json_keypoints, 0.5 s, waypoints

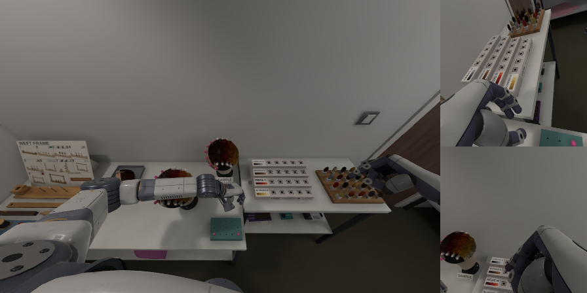R 440 -284 521, 18 62 -76, 96 5 26, 0, tips 21 44 81, 18 48 125, 6 44 75, -10 40 66, -22 39 59. L 438 16 205, -11 -18 -98, -75 66 -4, 22, tips 15 -28 125, 24 -65 125, 6 -65 125, -10 -40 66, -21 -39 60. Base. Head 13 44. Camera 130 19 857, 70 17 -70, 23 -97 0
{"right": {"points": [418.1, -359.1, 612.7, 429.9, -284.6, 518.8, 449.2, -283.7, 524.1], "thumb": [20.9, 43.7, 80.5], "index": [17.6, 48.0, 124.6], "middle": [5.7, 43.5, 74.7], "ring": [-9.9, 40.5, 66.1], "little": [-22.0, 39.0, 59.4]}, "left": {"points": [450.8, 38.6, 322.0, 422.1, 30.4, 203.9, 453.5, 2.6, 205.7], "thumb": [14.8, -28.3, 124.7], "index": [23.9, -65.4, 124.9], "middle": [6.0, -65.3, 125.4], "ring": [-9.5, -39.8, 66.0], "little": [-21.1, -38.7, 59.9]}, "base": [0.0, 0.0, 0.000], "head": [0.233, 0.769]}

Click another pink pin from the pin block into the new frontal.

{"right": {"thumb": [20.9, 43.8, 80.6], "index": [17.2, 48.0, 124.6], "middle": [5.7, 43.3, 74.9], "ring": [-10.0, 40.5, 66.0], "little": [-21.9, 39.1, 59.3]}, "left": {"points": [376.4, -6.9, 224.3, 362.2, 0.7, 103.6, 391.5, -29.4, 105.6], "thumb": [14.8, -28.4, 124.7], "index": [23.6, -65.9, 124.9], "middle": [5.9, -65.4, 125.3], "ring": [-9.6, -39.9, 65.3], "little": [-20.8, -39.1, 59.6]}, "base": [-0.1, 0.0, 0.000]}
